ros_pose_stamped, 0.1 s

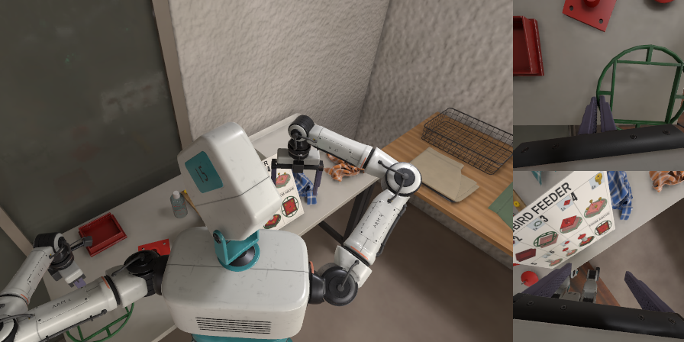R 413 -151 299, 0 0 -100, 0 -100 0, 128. L 133 543 77, 0 0 -100, -64 -77 0, 8. Base. Camera -359 -70 1120, 72 4 -69, 6 -100 0
right_pose: {position: {x: 0.4135, y: -0.1514, z: 0.2985}, orientation: {x: -1.000, y: 0.000, z: 0.000, w: 0.000}}
right_gripper: {position: 0.1280}
left_pose: {position: {x: 0.1328, y: 0.5425, z: 0.0774}, orientation: {x: 0.941, y: -0.338, z: 0.002, w: 0.001}}
left_gripper: {position: 0.0079}
base: {forward: 0.0000, left: 0.0000, turn_left: 0.000}

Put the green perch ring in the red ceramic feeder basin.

right_pose: {position: {x: 0.4134, y: -0.1515, z: 0.2986}, orientation: {x: -1.000, y: 0.000, z: 0.000, w: 0.000}}
left_pose: {position: {x: 0.1341, y: 0.5440, z: 0.0778}, orientation: {x: 0.943, y: -0.331, z: 0.002, w: 0.002}}
left_gripper: {position: 0.0000}
base: {forward: 0.0001, left: 0.0000, turn_left: 0.000}
